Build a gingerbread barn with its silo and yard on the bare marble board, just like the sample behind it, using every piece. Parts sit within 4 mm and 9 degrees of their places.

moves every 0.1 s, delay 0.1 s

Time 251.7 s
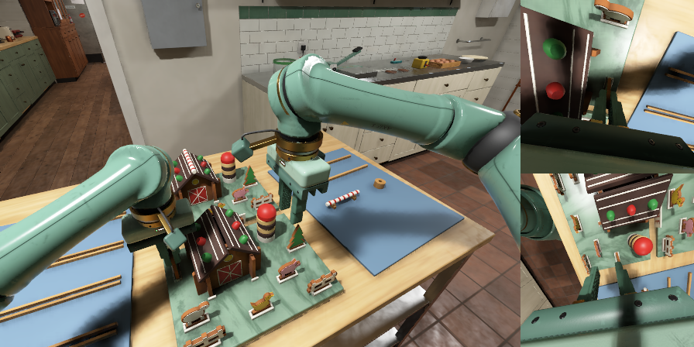C535 R513577330500600500457500590029e584538325 L455603326500600501410501457006e413563268 E474534

L500500500
hold
hold
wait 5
R506501506 L500499499500500500517
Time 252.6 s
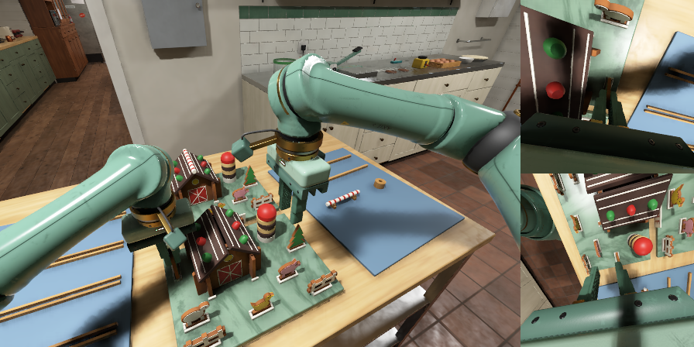C535 R513577330500600500457500590029e584538325 L455603326500600501410501457006e413563268 E474534

R513502515 L500498499
R523504525 L500492500
R531506534500499500503 L500483500
R536509540 L500469499
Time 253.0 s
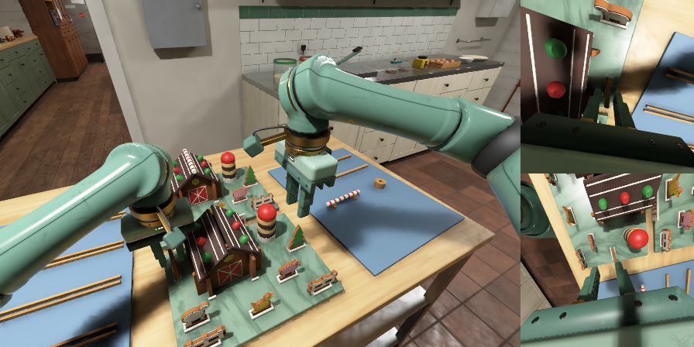C535 R519578336500600500457500590029e588540323 L455601326500600501410501457023e413562268 E474534

R538511544501499500500 L500457499
R539513545501498500500 L500454499
R540515545 L500459500499500500500
R540518545501499499500 L500469500
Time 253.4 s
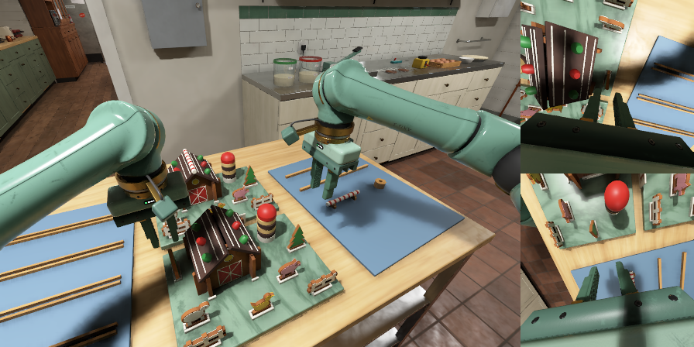C535 R535583355499600499455500589032e596544319 L455585325500600501410501457023e411549270 E474534

R539521544 L500480499499500501500
R536524542501499500500 L499490499
R532527538502499500500
R526530530502499499500 L500499500
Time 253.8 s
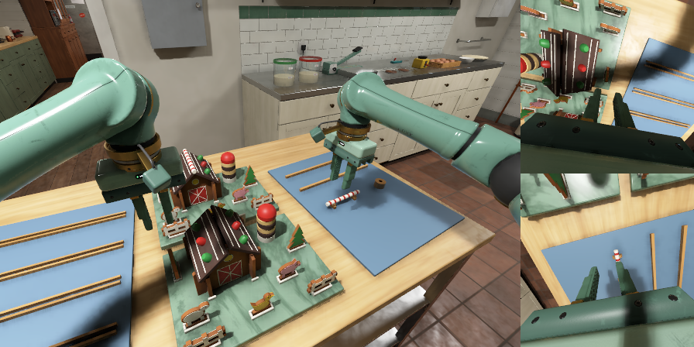C535 R553593376499600499453501588032e595551319 L454575325500600500410500457023e412541271 E474534

R518530521
R510525511
R504518505
R500509502
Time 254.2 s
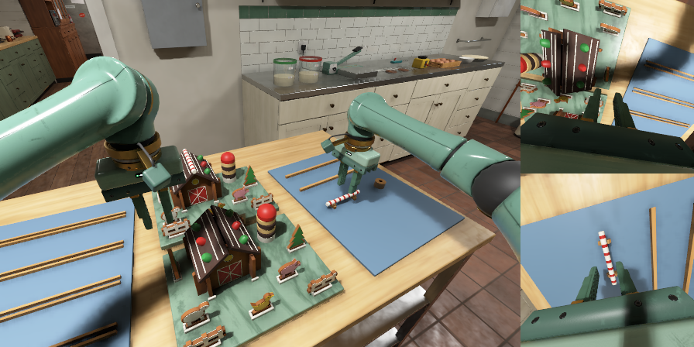C535 R560604383500600499453501588032e593555319 L455575326500600500410500457023e412541271 E474534

hold
hold
hold
R500508499500499500496
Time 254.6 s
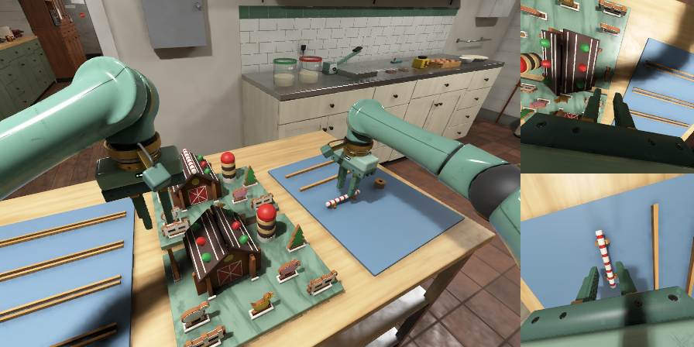C535 R560607384500600500453500588032e593556319 L455575326500600500410500457023e412541271 E474534

R499515499
R499516499499500500496
R500513499
R500508500
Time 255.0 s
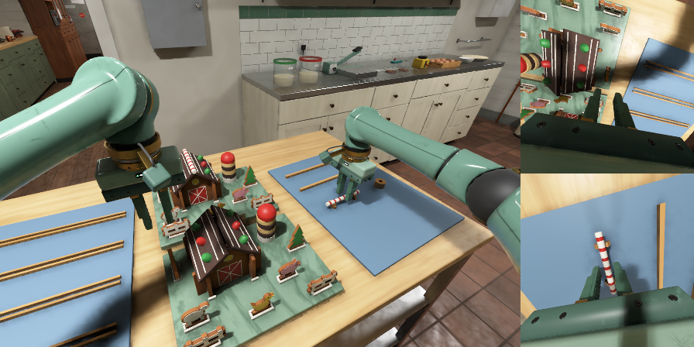C535 R560612384500600499452501588024e592558319 L455575326500600500410500457023e412541271 E474534

R500502500
hold
R500499499501500500496
hold
